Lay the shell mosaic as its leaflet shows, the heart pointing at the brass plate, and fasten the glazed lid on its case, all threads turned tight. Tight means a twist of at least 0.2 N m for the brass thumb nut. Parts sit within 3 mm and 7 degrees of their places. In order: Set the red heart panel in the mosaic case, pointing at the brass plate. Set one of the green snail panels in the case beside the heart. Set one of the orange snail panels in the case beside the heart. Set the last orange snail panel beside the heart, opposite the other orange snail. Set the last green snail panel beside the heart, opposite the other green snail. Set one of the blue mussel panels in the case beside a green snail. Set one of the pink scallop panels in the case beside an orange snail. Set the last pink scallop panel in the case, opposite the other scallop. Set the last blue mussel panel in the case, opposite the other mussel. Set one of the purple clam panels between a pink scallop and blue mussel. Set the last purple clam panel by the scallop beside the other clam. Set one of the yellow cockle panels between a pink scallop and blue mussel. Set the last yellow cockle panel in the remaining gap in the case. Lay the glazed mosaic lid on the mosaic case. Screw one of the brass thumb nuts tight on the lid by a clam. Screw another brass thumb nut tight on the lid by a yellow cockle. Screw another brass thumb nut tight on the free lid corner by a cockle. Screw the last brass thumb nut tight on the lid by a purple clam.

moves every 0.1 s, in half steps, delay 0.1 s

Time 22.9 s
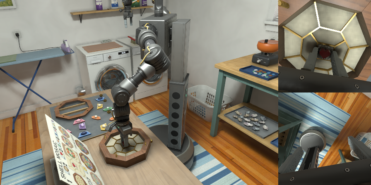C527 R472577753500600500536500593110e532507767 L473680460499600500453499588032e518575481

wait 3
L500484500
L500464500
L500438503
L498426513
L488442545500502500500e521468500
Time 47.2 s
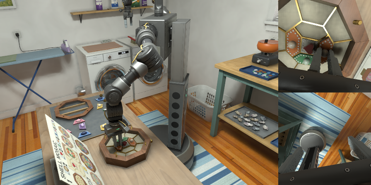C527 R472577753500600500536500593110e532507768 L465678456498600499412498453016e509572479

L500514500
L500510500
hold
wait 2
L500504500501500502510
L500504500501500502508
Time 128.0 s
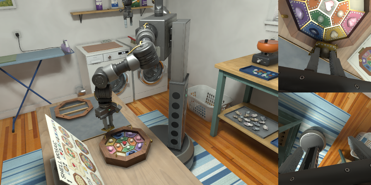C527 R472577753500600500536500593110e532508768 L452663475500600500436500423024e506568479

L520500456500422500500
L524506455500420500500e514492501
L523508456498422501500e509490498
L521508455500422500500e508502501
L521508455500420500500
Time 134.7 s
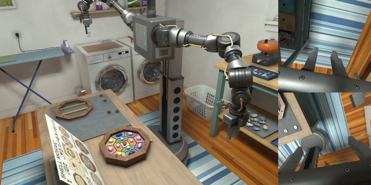C527 R393577671500600500464500593110e428507722 L601656438500600500590500544032e605564494

R501502504 B503500521
L498500501 B501500509
R502502506 L497500500
hold
hold
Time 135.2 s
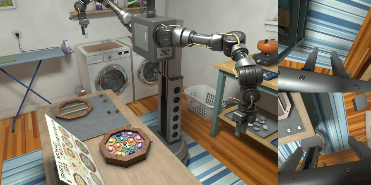C527 R390577661500600500458500591110e420507715 L612656442500600500586500550032e613564499

R499504498
hold
hold
hold
R499508498500492500500e506490495 L484502506500512500500
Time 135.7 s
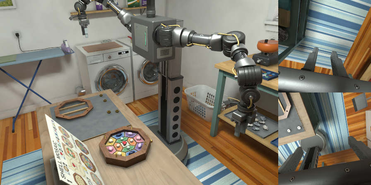C527 R390577662500600500458500591110e421508715 L612656442500600500587500550032e612564499

R498516494500482500500e508484491 L466502513500528500540
R495526488500472500500e502490487 L443504520500546500540
R494532484500462500500 L427504526500562500540
R490540479500450500500 L410504531500574500533
R489546478500444500470 L406502535500578500500
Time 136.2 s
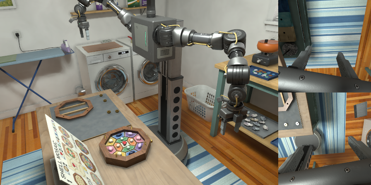C527 R389582659500600500438500579110e420507713 L599656447500600500599500515069e614563500

R487550476500440500500 L400504537500582500500
R487548476498440501500e484510479 L402504537501580502500e487492485
R490548477498438501500e485508476 L401504536501582502500e482498479
R492548475500438500500e483510475 L406504535501580502500e478498474
R490548477500438500500 L403504535500580500500e470498468
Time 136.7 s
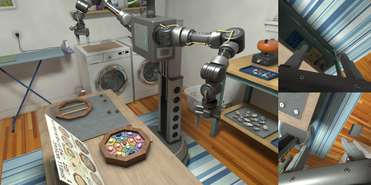C527 R386594653500600500406500535080e415510707 L574656456500600500584500446081e611560497

R489550475500440500500e473530481 L401504536500580500500e464502465
R489550475500438500500 L401504536501582502500e459508462
R490550477499438498500 L402504537501582502500
R490548477500440500500e476532481 L404504536500580500500
R490548477498440501500 L404504536500580500500
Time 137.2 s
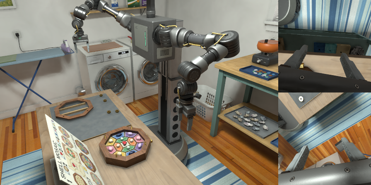C527 R383607647501600500402501481080e408517701 L549657466500600500526500403081e601561487

R490548477498438501500 L403504535500580500500
R487548476500438500500e482526476 L401504536502580499500
R489550475500438500500e479534476 L401504536500580500500
R489550475500438500500 L402504537500582500500
R490548477498440501500 L404504536500580500500
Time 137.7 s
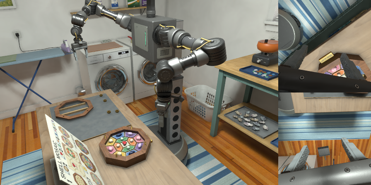C527 R380619640500600500427500432080e402527694 L524657476500600500455500411081e581566475

R490548477500440500500e485532476 L404504536500580500500
R490548477500438500500e483536475 L403504535500580500500
R490550477500438500500e486528472 L401504536500580500500e394512476
R489548475498438501500e488528474 L400504537501580502500e388496481
R489548475498438501500e489534475 L402504537500582500500e384478489
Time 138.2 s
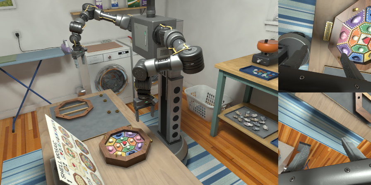C527 R378631634500600500474501404080e397535687 L499658485500600500407500463081e555572468

R490548477500438500500 L404502536500582500500e380468496
R490548477500440500500 L406502535500580500500e384468503
R490548477498440501500e493526471 L403502535500580500500e389478512
R490550477498438501500e492536475 L403504535500580500500e394488518
R490550477500438500500e493534471 L402504537500582500500e396492524
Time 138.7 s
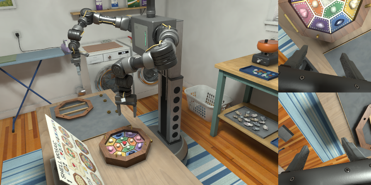C527 R375643628500600500528500404080e395544679 L474658495501600500406501535081e525566468

R489548475500438500500e495536470 L402504537501580502500e405492528
R488546474500438500500e496536471 L401502536501582502500e408490535
R489544472498440501500e499526466 L404502536500580500500e408490541
R487540466498438501500e501524462 L404504536498582501500e409486548
R486534462500438500500e503526458 L402504537500582503500e413486549
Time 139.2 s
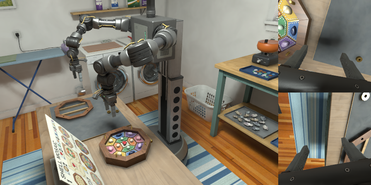C527 R372655621500600500574500433080e393554671 L449658504501600500453500588081e499565477

R482528458500438500500 L401502536501582502500
R480520453498438501500e509516450 L401502536500582500500
R479514452498438501500e511512448 L403504535498582501500
R479508452500440500500e512514444 L404504536498580501500
R479504452500440500500e517514443 L404504536501580502500e425500579
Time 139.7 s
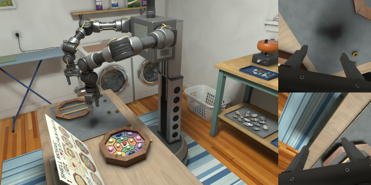C527 R367660610500600500598500482080e395560657 L424659514500600500524500597081e476563492

R483506454500442500500e515518444 L405508538500580500500
R482504458500448500500e519516446 L407508533498578501500
R483502462500454500500e519514449 L411504532500574503500
R486504469500462503500e518512460 L423504527500564500500
R489502475500468503500e515512466 L436504524498552501500
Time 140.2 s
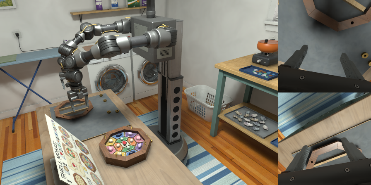C527 R362660599501600500596499529080e400566642 L400660523500600501580499560081e458565516

R490502479500480500500 L452504518498534501500
R494506484500488500500 L470508511498520501500e482526553
R497502487 L481504506
hold
R500500500500500500500 L499500498500500500500
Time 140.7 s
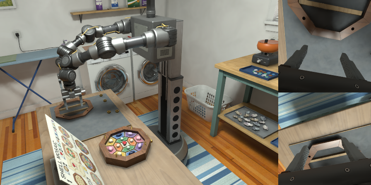C527 R360661594500600500591500542080e403569635 L391661527500600500592500540081e451571534

R500502500
hold
hold
hold
hold
hold
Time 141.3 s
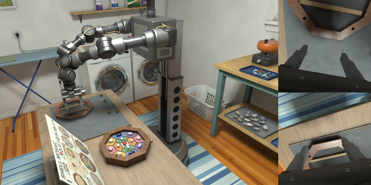C527 R360661594500600500591500542080e403569635 L391661526500600500592500540081e450571535

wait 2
R500508500 L500508500
R500520500e500516500 L500520500e502512496
R502538499e500532500 L500536500e500528494
R500550500e498542501 L500548500e500540494
R497546500e498540501 L499548498e500540497
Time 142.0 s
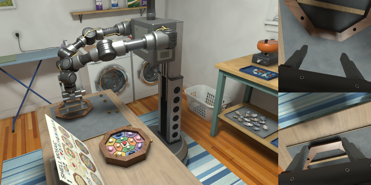C527 R360665594500600500591500542080e404574635 L391664527500600500592500540081e450575535

R500538500e498532501 L500540500e500532497
R500522500 L500522500e500514500
Le500498500
hold
hold
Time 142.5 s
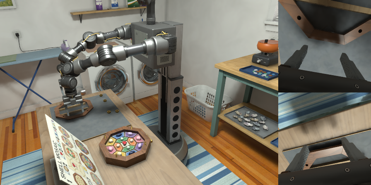C527 R360672594500600500591500542080e404581635 L390672526500600500592500540081e450582535

hold
R502512493501498502500 L502518499501500502500
R507524486504498502500 L504534499504498502500
R507536483504498502500 L504548499505498503500
R504540486504498502500 L502550499505498503500
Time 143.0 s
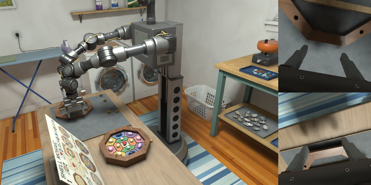C527 R361674593499600501590500543080e405583632 L391675527499600501592500540081e451584534

R502534493 L500544500
R502524496501500502500 L497530505
R500514494 L495514510
R505506490 L495506512
R507502486 L493502514
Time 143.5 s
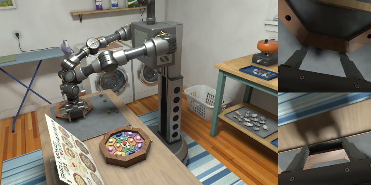C527 R361681591499600503590500543080e410590626 L391684528498600503591500541081e451591535

R507502483 L492502515
R507504481 L490502519
R512504477 L488502523
hold
hold
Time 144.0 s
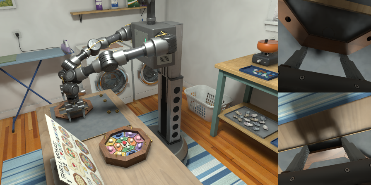C527 R362681590497600505591500542080e412592623 L390684528499600501591500542081e451592539

hold
R513500475 L490498525e498494507
R513486475e505480493 L490484525e498482507
R512468477e503462495 L490466525e498460504
R513452475e500444497 L490450525e499444498
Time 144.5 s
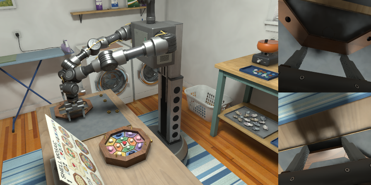C527 R361679590497600506591500542080e413591623 L390682528499600501591500542081e450592540

R514444477e496436501 L491442526e498436494
R514450477e497442500 L491448526e499444496
R513458475e499450498 L490456525e499450498
R513468475e502458496 L490466525e500458503
R513478478e508468493 L490476525e498468510
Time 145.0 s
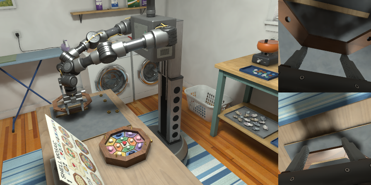C527 R362667590497600506591500542080e412579623 L390670528499600500591501542081e450579539

Re508486493
hold
R513504475 L490502525
hold
hold
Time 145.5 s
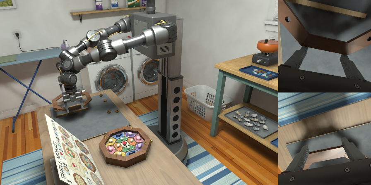C527 R362665590497600506591500542080e413576623 L390667528499600500591501542081e450576540

hold
R517498477 L494496527
R517498477 L495494525
R520496474 L497492524
R523494475 L500492521
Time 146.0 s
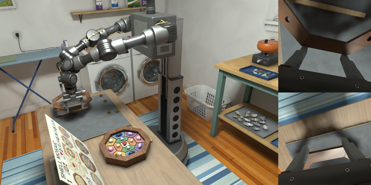C527 R362664590497600506591500542080e412575623 L391666528499600500591500542081e451575538

R527492474492498497500 L504488520
R533490474 L508482522504504502500
R536486474490498495500 L511478522
R536484474 L513476521
R539484471 L516478521
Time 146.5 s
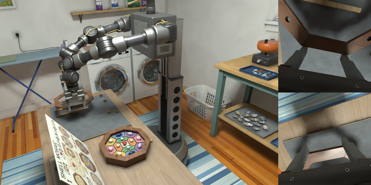C527 R367662589497600505591500542080e408570628 L395663527500600499591501542081e452569530

R539484471 L516478521504504502500
R536482471490498495500 L514478519
R533484474 L508480522
R529488475 L504486523
R523492475 L500490524506504500500
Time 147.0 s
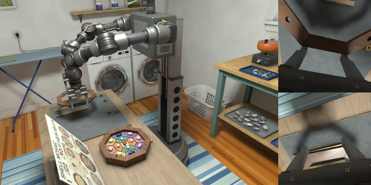C527 R372658588498600503591500541080e405565633 L401658526500600498591501541081e455563521

hold
R516496476492496497500
hold
L491498526
R513498475
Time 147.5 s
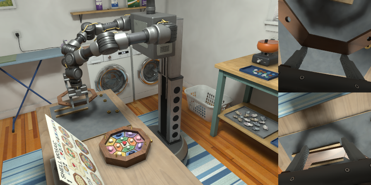C527 R373658588499600503591500541080e404564634 L401658525501600497591500541081e456562520

B500500496
B500500488
B500500479
R511498480 B500500470
R510498481 B500500461
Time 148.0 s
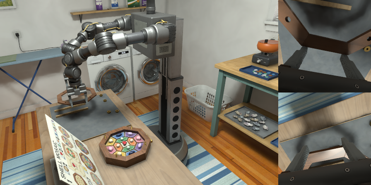C527 R372658594499600503593500537080e404564637 L398658530501600497593500537081e453562522

L489498530 B500500453
R510498478 B500500446
R510498478 B500500440
B500500433
B500500428
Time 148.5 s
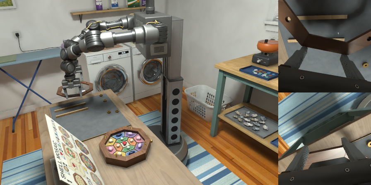C527 R368658625500600503598500519080e408564660 L381658558501600497598500519081e435562538

L497496530 B500500423
R506498476 B500500419
B500500417
B500500414
B500500415
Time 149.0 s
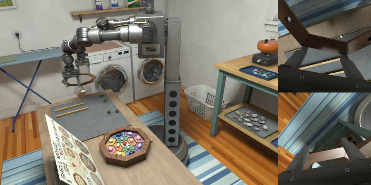C527 R374658671501600503600500490080e421564693 L367658603500600497600500490081e414562568

B500500414
B500500414
B500500417
B500500420
B500500424
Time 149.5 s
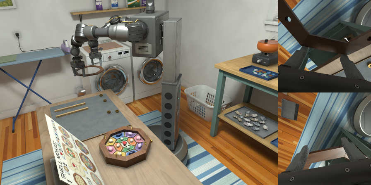C527 R395658717502600503592500461080e446564723 L368657654499600497592500461081e401562606

B500500427
B500500433
B500500439
L514498519 B500500447
R485496473 B500500453
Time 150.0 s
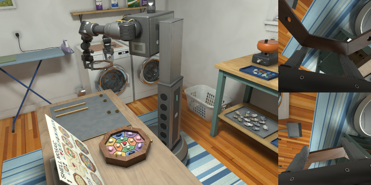C527 R420658747502600502580500439080e473564741 L379657693498600497580500439081e400562639

R482496473 L516498515 B500500462
B500500470
B500500479
R480498477 L517498517 B500500487
R479498476 L516498515506502495500 B498500495
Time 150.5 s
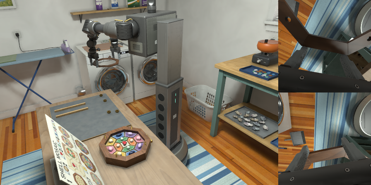C527 R435658758502600502572500431080e488564747 L387657709498600498572500431081e402562656

B493500498
L519498515 B485500497
B476500493
B467500490
B459500487
